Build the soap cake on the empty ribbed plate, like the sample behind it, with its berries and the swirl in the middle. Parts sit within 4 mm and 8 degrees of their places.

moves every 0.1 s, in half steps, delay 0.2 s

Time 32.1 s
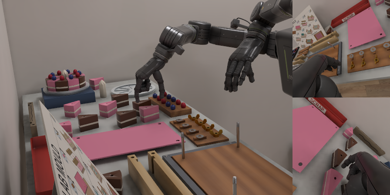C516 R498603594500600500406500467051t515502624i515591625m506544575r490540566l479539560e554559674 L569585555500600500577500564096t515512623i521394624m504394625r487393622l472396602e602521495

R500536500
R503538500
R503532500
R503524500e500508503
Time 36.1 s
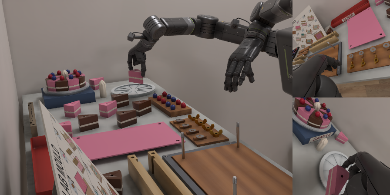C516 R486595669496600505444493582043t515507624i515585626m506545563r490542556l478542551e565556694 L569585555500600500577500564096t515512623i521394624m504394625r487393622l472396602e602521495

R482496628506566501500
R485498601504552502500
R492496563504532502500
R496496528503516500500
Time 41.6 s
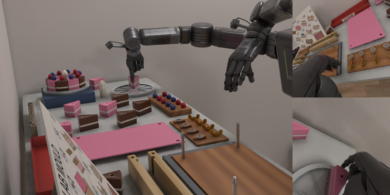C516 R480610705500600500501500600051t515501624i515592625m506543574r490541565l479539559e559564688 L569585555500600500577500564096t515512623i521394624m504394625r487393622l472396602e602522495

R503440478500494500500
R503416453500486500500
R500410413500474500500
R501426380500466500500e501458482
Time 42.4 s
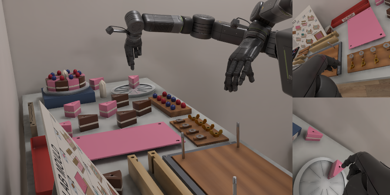C516 R480591684500600500480499598052t515501624i515592625m506543574r490540566l478539560e559554685 L569585555500600500577500564096t515512623i521394624m504394625r487393622l472396602e602521495

R500498348499456498500e480494450
R502496349497456500500e480492445
R502496349498456501500e478490437
R502496352498456501500e481492434
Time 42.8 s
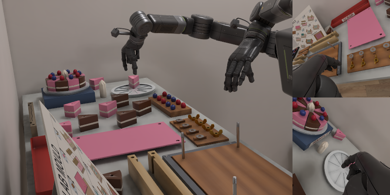C516 R480591655500600501453499588052t515501624i515592625m506543574r490540566l478539560e556554678 L569585555500600500577500564096t515512623i521394624m504394625r487393622l472396602e602521495

R501496350500456500500
R501498350500456500500
R502498349500456500500
R502498354500458500500e490498410
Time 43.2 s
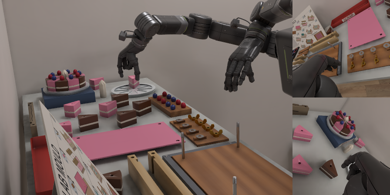C516 R480590626500600500429500571052t515501624i515592625m506543574r490540566l478539560e553552665 L569585555500600500577500564096t515512623i521394624m504394625r487393622l472396602e602521495

R502496362498460501500
R501496377498464501500
R503498410498474501500
R502498449498484501500
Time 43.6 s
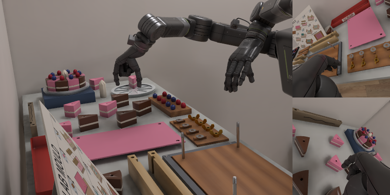C516 R480590598500600501412500548052t515501624i515592625m506543574r490540566l478539560e551552648 L569585555500600500577500564096t515512623i521394624m504394625r487393622l472396602e602521495

R500498480
hold
hold
hold
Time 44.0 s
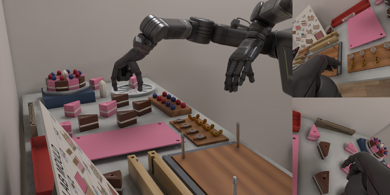C516 R480590585500600500407500536052t515501624i515592625m506543574r490540566l478539560e551553639 L569585555500600500577500564096t515512623i521394624m504394625r487393622l472396602e602521495

hold
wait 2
R504498505
R502498506
hold
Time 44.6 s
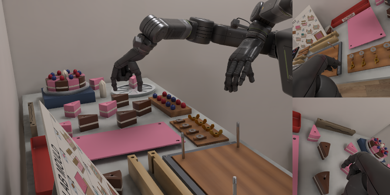C516 R480590585500600500407500536052t515501624i515592625m506543574r490540566l478539560e551553639 L569585555500600500577500564096t515512623i521394624m504394625r487393622l472396602e602521495

R501498502
hold
hold
B503502504
B510507514
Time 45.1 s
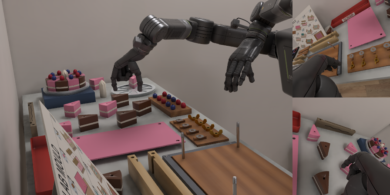C516 R480591585500600500407500536052t515501624i515592625m506543574r490540566l478539560e551553640 L569585555500600500577500564096t515512623i521394624m504394625r487393622l472396602e602521495

B521515530
B531523545
B539531558
B545536567
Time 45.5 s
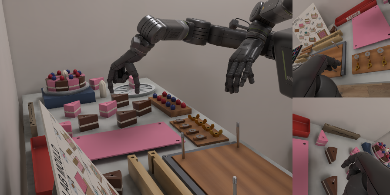C516 R476590572499600499405500531052t515501624i515592625m506543574r490540566l478539560e546553632 L568585547500600499573501568096t515512623i521394624m504394625r487393622l472396602e603521490

B549539573
B549539574
B546537570
B542533563
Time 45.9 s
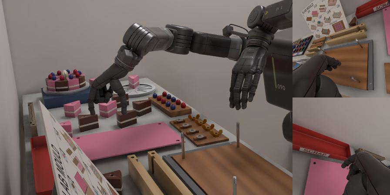C516 R468591518500600500401500512052t515501624i515592625m506543574r490540566l478539560e526553594 L562586511500600500558500581096t515512623i521394624m504394625r487393622l472396602e608522465

B535527552
B526520540
B515511523
hold
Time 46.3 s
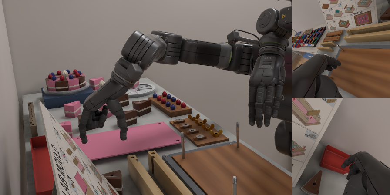C516 R471591470500600500400500494052t515501624i515592625m506543574r490540566l478539560e513553554 L565586480500600500543500590096t515512623i521394624m504394625r487393622l472396602e619521442

hold
hold
hold
hold
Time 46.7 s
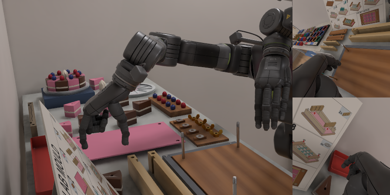C516 R472590466500600499400500492052t515501624i515592625m506543574r490540566l478539560e511553546 L566585477500600500541500591096t515512623i521394624m504394625r487393622l472396602e621521438

hold
hold
hold
hold
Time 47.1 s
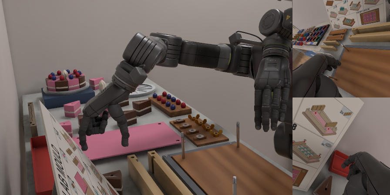C516 R472591464500600500400500492052t515501624i515592625m506543574r490540566l478539560e512553545 L566586476500600500541500591096t515512623i521394624m504394625r487393622l472396602e621521437

hold
hold
R501508502t500496500i500504500
R501520502t500495500i500505500
R500544503
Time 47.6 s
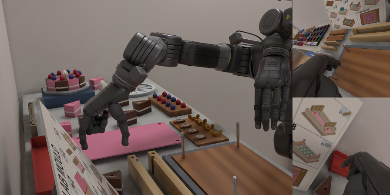C516 R472591465500600500400500492052t515501624i515592625m506543574r490540566l478539560e512553545 L566585476500600500541500591096t515512623i521394624m504394625r487393622l472396602e621521437

R498558504i500502500
R498554504
R500536503
R502516503
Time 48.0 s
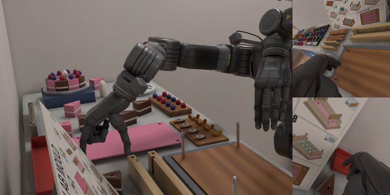C516 R472598465500600500400500492059t515496624i515597625m506543574r490540566l478539560e510557546 L566585476500600500541500591096t515512623i521394624m504394625r487393622l472396602e621521437

hold
hold
hold
R500510503502500499500
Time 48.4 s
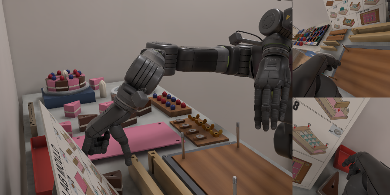C516 R471603465500600500400500492059t515496624i515597625m506543574r490540566l478539560e509560546 L566585476500600500541500591096t515512623i521394624m504394625r487393622l472396602e621521437

R500522503t500504500i500497500
R500536503t500505501i500496501
R501538502t500509501i500492501m500500498r500500498l501500498
R502534503t500501500i500499500m500500501r500500501l501500500e498510504
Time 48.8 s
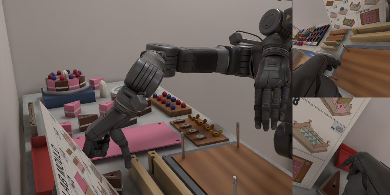C516 R471606465500600500400500492056t515498624i515596625m506543574r490540566l478539560e509561546 L566585476500600500541500591096t515512623i521394624m504394625r487393622l472396602e621521437

R502522503t500504500i500497500m500500499r500500499l500500499e498506501
R501510502t500497499i500503499m500500501r500500501l500500501
hold
R501498502
